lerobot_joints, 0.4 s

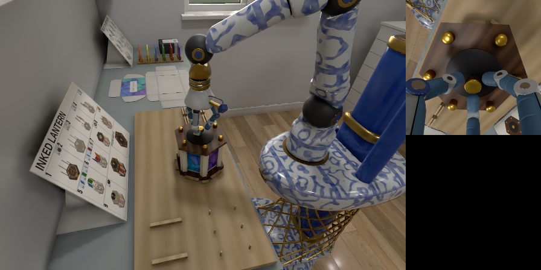R joints -20 12 -32 112 7 60 -19, 437 -59 186, -3 0 -100, 100 7 -3, 30, tips 0 -23 146, 20 11 146, -20 11 146. Torso joints 494. Base. Camera 555 513 639, -17 -75 -64, -98 19 3
{"j1.pos": -20.2, "j2.pos": 11.8, "j3.pos": -32.4, "j4.pos": 112.1, "j5.pos": 6.8, "j6.pos": 59.7, "j7.pos": -19.1, "grip.pos": 21, "thumb_x.pos": 0.0, "thumb_y.pos": -23.3, "thumb_z.pos": 145.7, "index_x.pos": 19.6, "index_y.pos": 11.0, "index_z.pos": 145.7, "middle_x.pos": -19.9, "middle_y.pos": 11.2, "middle_z.pos": 145.8, "t1.pos": 493.9, "forward.pos": 0.0, "left.pos": 0.0, "turn_left.pos": 0.0}

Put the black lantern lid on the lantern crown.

{"j1.pos": -21.8, "j2.pos": 7.5, "j3.pos": -32.0, "j4.pos": 106.9, "j5.pos": 3.8, "j6.pos": 68.4, "j7.pos": -15.3, "grip.pos": 28, "thumb_x.pos": 0.0, "thumb_y.pos": -29.5, "thumb_z.pos": 146.4, "index_x.pos": 25.7, "index_y.pos": 14.6, "index_z.pos": 146.1, "middle_x.pos": -25.2, "middle_y.pos": 15.1, "middle_z.pos": 146.4, "t1.pos": 494.0, "forward.pos": 0.1, "left.pos": -0.1, "turn_left.pos": 0.0}
